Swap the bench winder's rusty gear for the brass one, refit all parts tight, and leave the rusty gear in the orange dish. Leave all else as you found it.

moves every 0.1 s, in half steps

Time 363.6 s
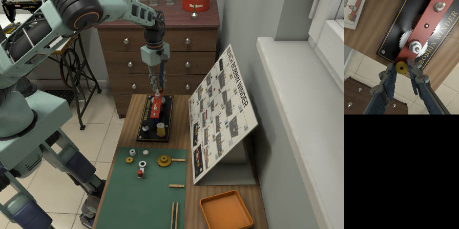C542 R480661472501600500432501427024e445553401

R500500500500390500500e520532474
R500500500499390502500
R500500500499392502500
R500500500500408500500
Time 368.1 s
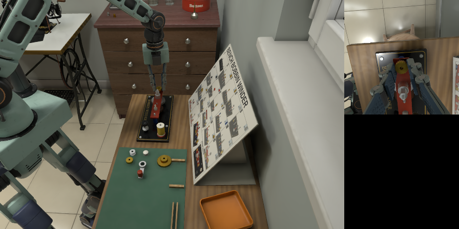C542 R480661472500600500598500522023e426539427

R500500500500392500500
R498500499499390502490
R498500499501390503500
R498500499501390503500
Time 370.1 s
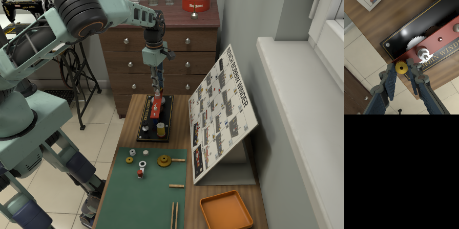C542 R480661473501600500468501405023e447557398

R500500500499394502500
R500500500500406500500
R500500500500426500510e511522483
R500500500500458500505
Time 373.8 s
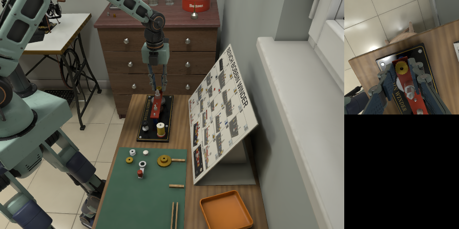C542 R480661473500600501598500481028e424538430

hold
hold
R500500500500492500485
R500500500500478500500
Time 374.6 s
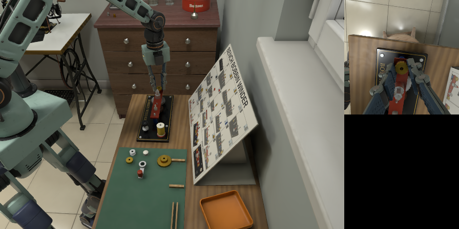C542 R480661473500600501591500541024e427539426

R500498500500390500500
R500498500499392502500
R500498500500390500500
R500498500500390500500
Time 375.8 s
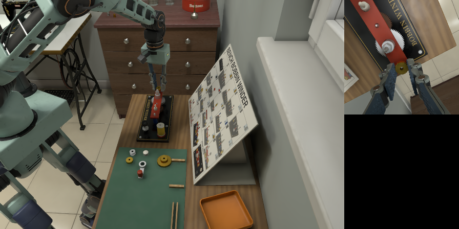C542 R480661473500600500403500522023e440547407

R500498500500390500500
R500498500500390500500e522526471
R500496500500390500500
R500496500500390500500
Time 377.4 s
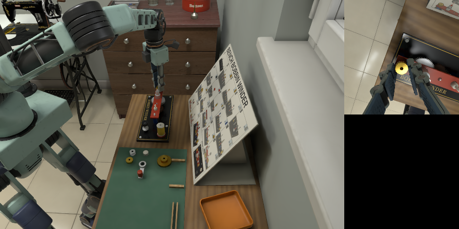C542 R480659472501600501554500416023e450563394

R500458500500524500500
R498430495500546500500e479462493
R491424469499556502500
R485440441499556502500
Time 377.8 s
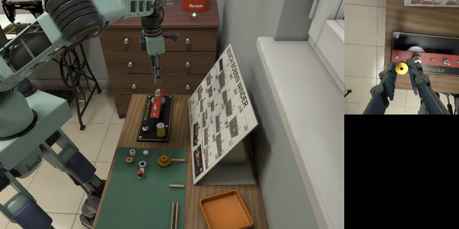C542 R479646468501600500523500403023e446555391

R479470419502556501500
R474500406500558500500
R474518401499558502500
R475524404499556502500
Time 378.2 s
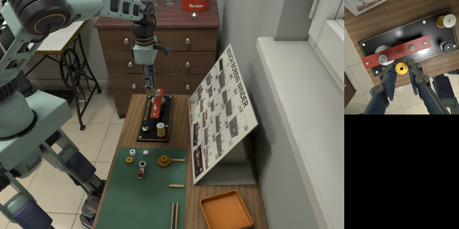C542 R474646448501600501479501402023e435544378

R475524404499556502500e454472449
R475524404499556502500
R475526404499556502500
R474524406499556502500
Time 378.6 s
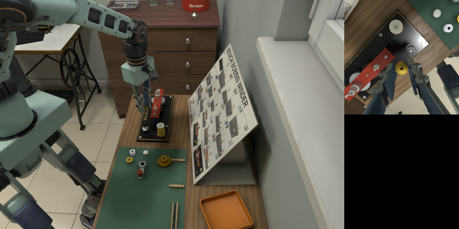C542 R469652427501600501440501420023e424537368

R475524404499556502500
R475524404499556502500
R475524404498556499500
R474524406498556499500
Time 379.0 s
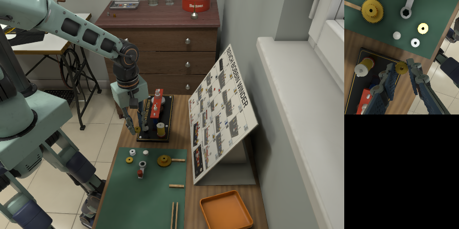C542 R463657405501600500412501453023e412531363

R474524406499556502500
R475526404499556502500
R475528404499556502500
R476532411498556499500e481500481
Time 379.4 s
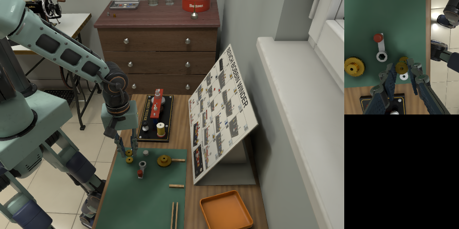C542 R459663387500600501401500489023e405529359

R482544430498556499500
R487552451498552499500
R494540477497532501500
R497524492
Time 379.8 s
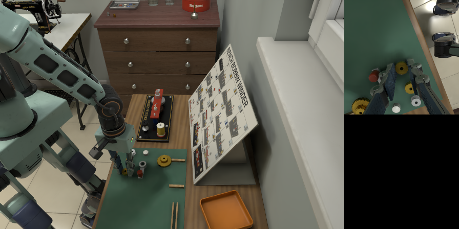C542 R456673376500600500403500525023e407532356

R500510500
hold
hold
R500500500500500500500
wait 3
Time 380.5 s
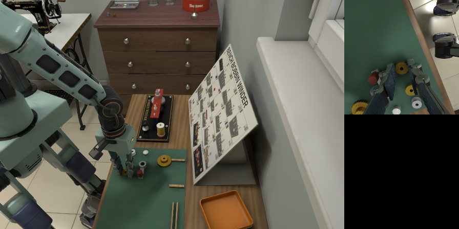C542 R456673375500600499403500525023e408532357

R500500500500500500510
hold
hold
hold
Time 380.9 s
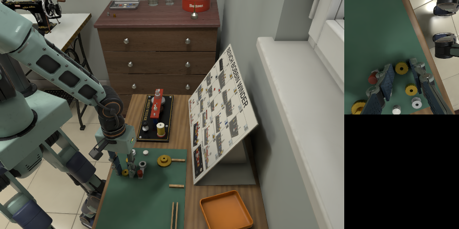C542 R456673375500600499403500525034e408532357

R500496500
R502484501
R502464501500514500508
R502436501500552500500
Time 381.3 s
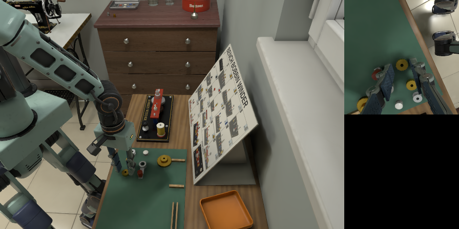C542 R456668375500600499406500534036e405530358

R503420511500584500500
R512420538502596501500
R520436566502598501500
R527462588500600500500
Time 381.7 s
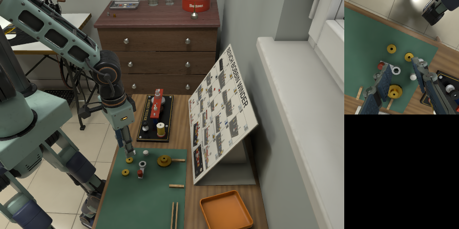C542 R459652385500600500452500588042e397520372

R531484597500598500500
R532498600502598501500
R530502599502598501500
R529504601500598500500e542512540
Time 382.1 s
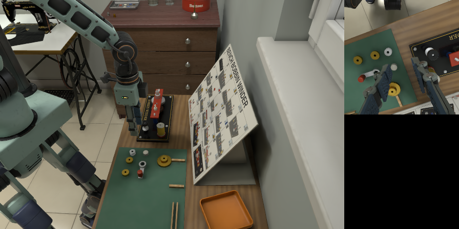C542 R465651407499600500524500597042e405521384

R531504601500598500500
R531504601501598498500
R531502601501598498500
R529502601501598498500
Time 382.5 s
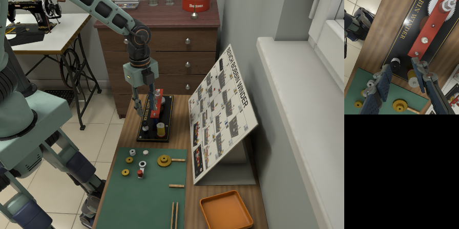C542 R472652430499600500583501556042e414524395

R530504599501598498500
R529508601501598498500
R528516591501582498500
R521530565501546498500
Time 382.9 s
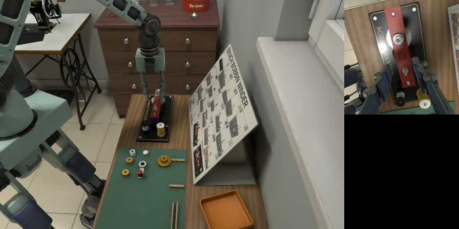C542 R477654448500600500600500499042e421529410

R510534537
R504522513
hold
R500500500
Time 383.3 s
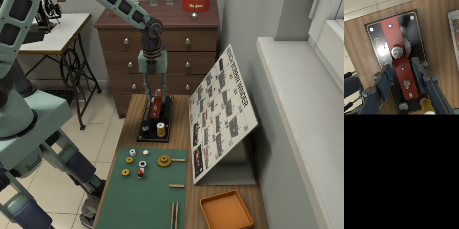C542 R479659453500600500600500492042e424533413

hold
R500504500
R501516498
R501526498
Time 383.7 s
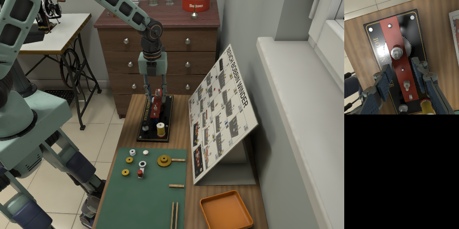C542 R479661453500600500600500493042e425533413

R500526500
R498520499
hold
hold
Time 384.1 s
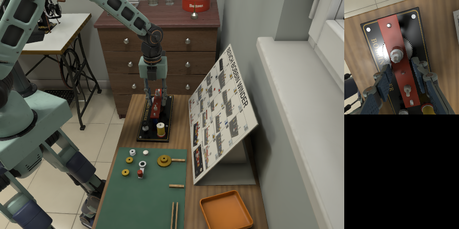C542 R479665453500600500600500493042e427535414

R500498500500500500460
R500500500500500500460
R502500501500500500460
hold
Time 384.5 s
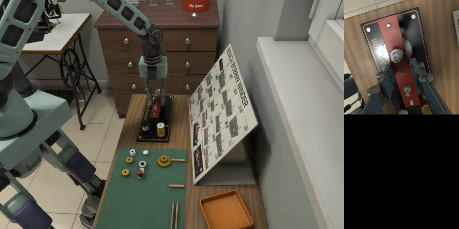C542 R479664453500600500600500493031e427535414

hold
hold
hold
hold
R500492500e500498491
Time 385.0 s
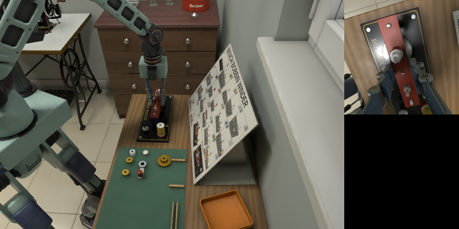C542 R479664453500600500600500493031e427535414

R500484500
R500480500
R500480500
R500472500
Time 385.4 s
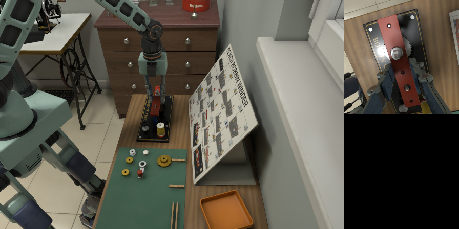C542 R479660453500600500600500493031e425533413

R500464500
R500460500
R500460496
R505460473
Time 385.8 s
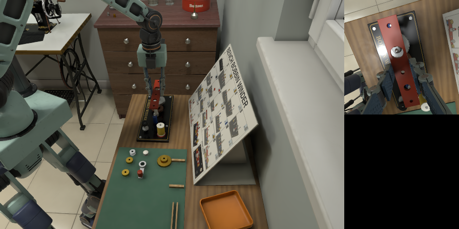C542 R479651452500600500600500493031e421530411

R512464446
R519482420
R524502402
R525514394
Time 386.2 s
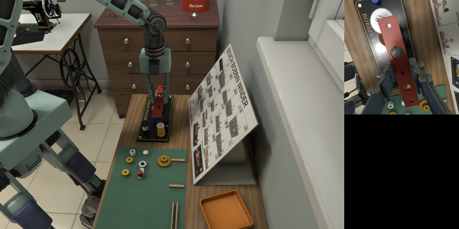C542 R484649434500600501600500493031e419527404

R524516393
R523516395
R524516396
R524516396
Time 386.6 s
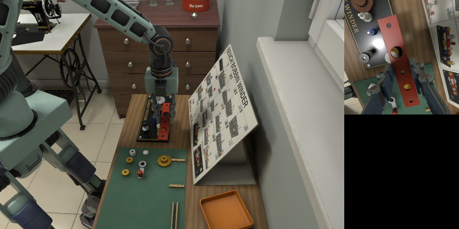C542 R489652411500600501600500493031e421529395

R523516395e516514452
R524516396
R524518396
R522530401
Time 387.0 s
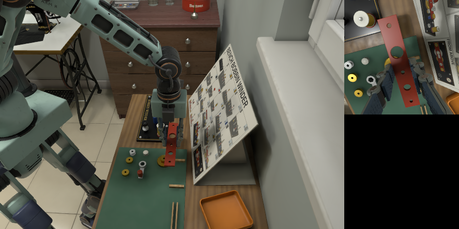C542 R494656388500600501600500493031e424532384

R521544407
R517560432
R510568458
R505554482
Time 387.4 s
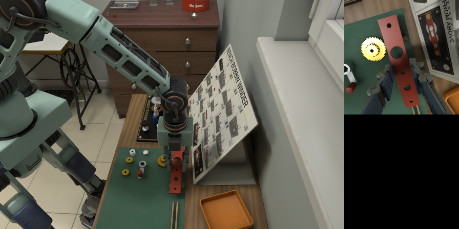C542 R498670375499600501600501493031e432540377

R500532496
R499512502
hold
hold
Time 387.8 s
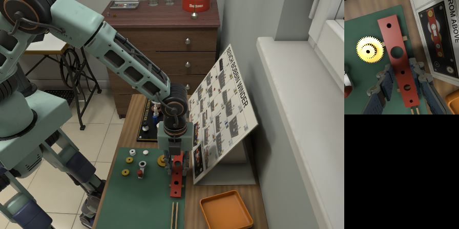C542 R498672374500600500600500493031e433542376

R499502502500500500511
hold
hold
hold
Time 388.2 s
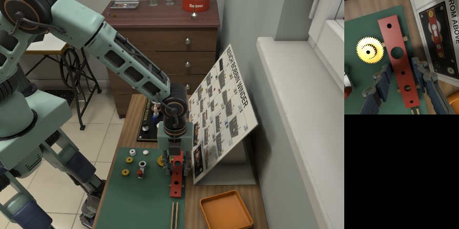C542 R498673375500600500600500493042e433542376

R500492500
R500480500
R497462510500500500490
R494444529
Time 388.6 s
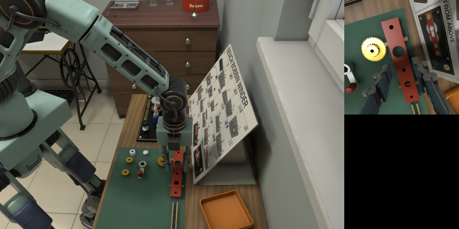C542 R497667376500600500600500493039e431540377

R490438554
R485452578e474470534
R481466594e479476536
R481474598
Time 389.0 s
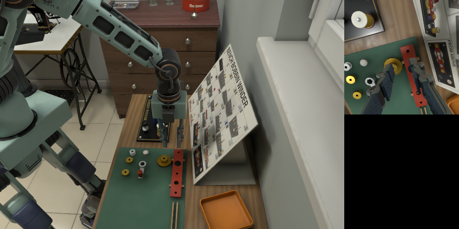C542 R493657394500600500600500493032e425533385

R480478600
R480482600
R480480600
R480480600
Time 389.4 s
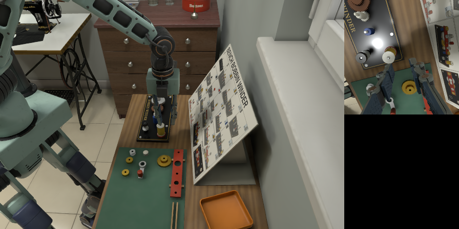C542 R489652416500600500600500493032e422529394

R480480600
R479480602
R480480600
R480480600
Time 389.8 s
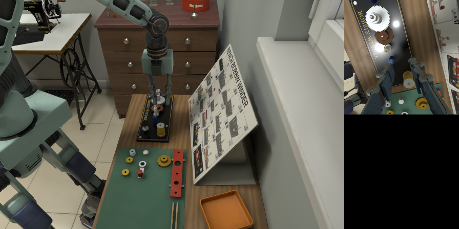C542 R484648438500600500600500493032e420528404

R480482600
R480486600
R484500588
R488522563
